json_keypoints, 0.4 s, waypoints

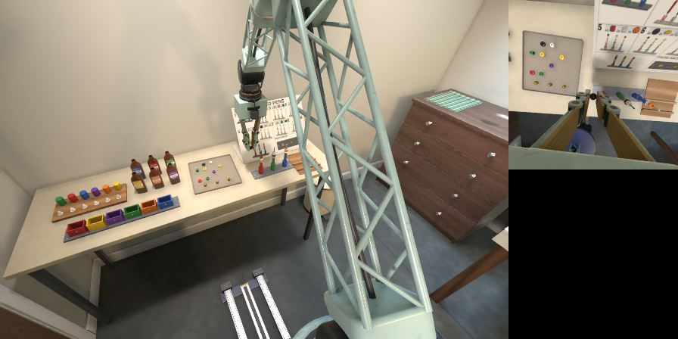R 867 -138 180, 1 0 -100, -5 -100 0, 17. Camera 57 178 803, 69 -28 -67, -38 -92 0
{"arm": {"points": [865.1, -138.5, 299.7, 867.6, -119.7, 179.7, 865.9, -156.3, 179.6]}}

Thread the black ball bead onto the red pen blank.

{"arm": {"points": [840.1, -180.3, 311.6, 841.1, -163.6, 191.6, 839.7, -196.4, 191.5]}}
